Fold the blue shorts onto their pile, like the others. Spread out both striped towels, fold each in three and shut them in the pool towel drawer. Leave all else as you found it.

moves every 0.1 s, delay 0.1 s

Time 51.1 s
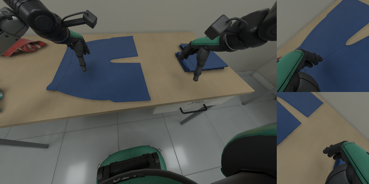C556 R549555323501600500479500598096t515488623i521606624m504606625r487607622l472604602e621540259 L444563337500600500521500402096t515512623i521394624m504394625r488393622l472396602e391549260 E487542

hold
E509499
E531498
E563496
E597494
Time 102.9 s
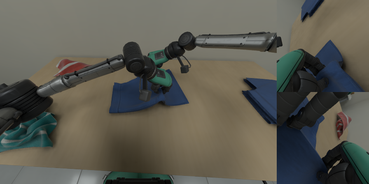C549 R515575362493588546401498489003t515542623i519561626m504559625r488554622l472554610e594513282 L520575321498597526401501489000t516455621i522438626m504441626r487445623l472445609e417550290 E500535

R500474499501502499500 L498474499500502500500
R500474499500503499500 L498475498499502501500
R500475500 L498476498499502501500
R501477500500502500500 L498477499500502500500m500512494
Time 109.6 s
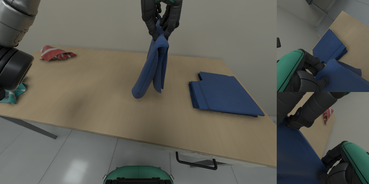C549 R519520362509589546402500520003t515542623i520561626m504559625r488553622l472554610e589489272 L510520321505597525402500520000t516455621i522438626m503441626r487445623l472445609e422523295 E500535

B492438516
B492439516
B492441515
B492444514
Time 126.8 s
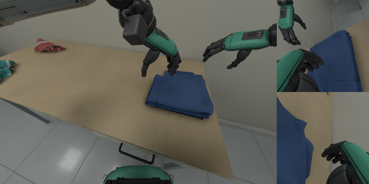C549 R580548338512592537414490550080t515499625i521594625m504594625r487594622l472595607e625525234 L513546316498599514401500486079t515501625i521406626m503406625r488406622l472405607e409510287 E500535

R495497498497504500500e498494501 L471499504499487498500
R495498497497504500500e498494502 L470499504499486499500
R495497497498505500500e498495502 L470499504499485499500
R495499497497505500500 L470501504499484498500
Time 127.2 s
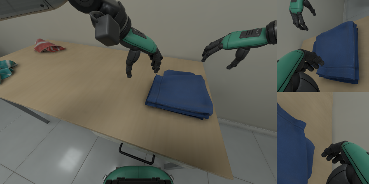C549 R578548337514594532417493556080t515499625i521594625m504594625r487594622l472595607e624524236 L500546318499599513405503468080t515501625i521406626m503406625r488405622l472405607e398511280 E500535

R495498498497505500500 L470499505500484498500
R495498498497506501500 L470500505500483498500
R495498498497506501500 L471500504499482498500
R495498497497506501500 L471500504499482498500
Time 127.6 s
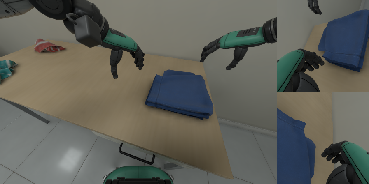C549 R576547336516595527422495563080t515499625i521594625m504594625r487594622l472595607e624522237 L487546320499599512416506446080t515501625i521406626m503406625r488405622l472405607e388512272 E500535

R495498497497506501500 L471499504500482498500
R496498498497506501500 L472499504500482498500
R496499498497506501500 L473500504499482498500
R496499498497506501500 L474500504499482498500
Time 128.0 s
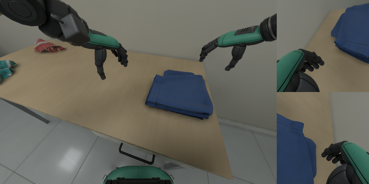C549 R574547335517596521428497570080t515499625i521594625m504594625r487594622l472595607e624521238 L475546322500599511433508426080t515501625i521406626m503406625r488405622l472405607e382514264 E500535

R496499499498505501500 L475500503499483499500
R496498499498505502500 L476499503500483499500e493500487
R497499498498505502500 L478499503500484499500e493500488
R497499498498505501500 L480499503500485498500e496501491
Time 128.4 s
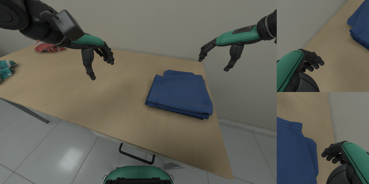C549 R572546334516597516435498576080t515499625i521594625m504594625r487594622l472595607e623520239 L463546323500599510458509410080t515501625i521406626m503406625r488405622l472405607e377516257 E500535

R497499499498505501500 L482500503499486498500
R497499499498505501500 L483500503499487499500
R498499499498504501500 L485500502499488499500
R498499499498503501500 L487500502500489499500
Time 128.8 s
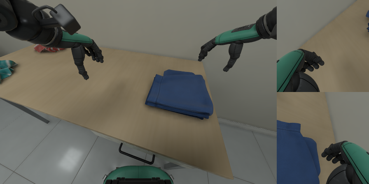C549 R571546333516598512440499580080t515499625i521594625m504594625r487594622l472595607e623519240 L456546324501600509475509404080t515501625i521406626m503406625r488405622l472405607e376516254 E500535

R499500499499503501500 L490500501500491499500
R499500500499502501500 L492500501500493500500
hold
L499499500
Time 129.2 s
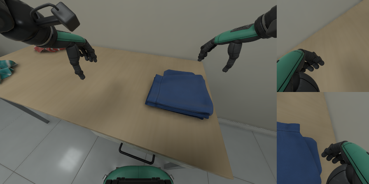C549 R570546333514598510444500583080t515499625i521594625m504594625r487594622l472595607e623518241 L451546325501600509489509401080t515501625i521406626m503406625r488405622l472405607e375517253 E500535

R500500499 L500499500500500500500
hold
hold
hold
hold
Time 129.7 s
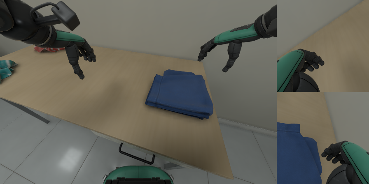C549 R570546333514599510444500583080t515499625i521594626m504594625r487594622l472595607e623518241 L451545325501600509490509401080t515501625i521406626m503406625r488405622l472405607e375517253 E500535

R502500500501502500500
R506502500501504500500
R511503500501505499500e501500493
R515505499501507499500e501501493
R519505499501509499500e502504490
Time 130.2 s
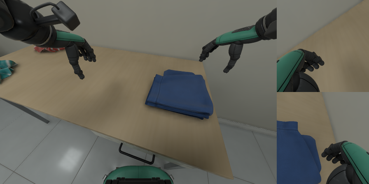C549 R574547333516598510449499586080t515499625i521594625m504594625r487594622l472595607e623519238 L451545325501600509490509401080t515501625i521406626m503406625r488405622l472405607e375517253 E500535

R521508498502511499500e502507489
R522509498503513499500e502510489
R521511498503514499500e503513489
R519513499503514500500e503515490
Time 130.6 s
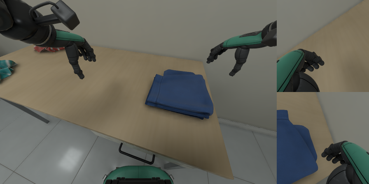C549 R581550332518598510462497592080t515499625i521594625m504594625r487594622l472595607e624521234 L451545325501600509490509401080t515501625i521406626m503406625r488405622l472405607e375517253 E500535

R516513500504513501500e502518491
R511514501505513502500e501520492
R505514502506512503500e500517494 L500500500e500498500
R498512504507511504500e500511496
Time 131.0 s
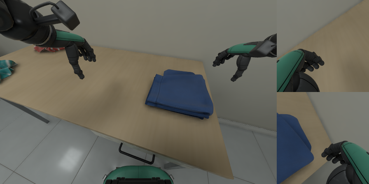C549 R588555332518598512481491598080t515499625i521594625m504594625r487594622l472595607e625528230 L451545325501600509490509401080t515501625i521406626m503406625r488405622l472405607e375517253 E500535

R490509506508509505500e499503499
R483509508508507505500e499494503
R477505510509505505500e494542516 Le499499500
R472502510509503505500
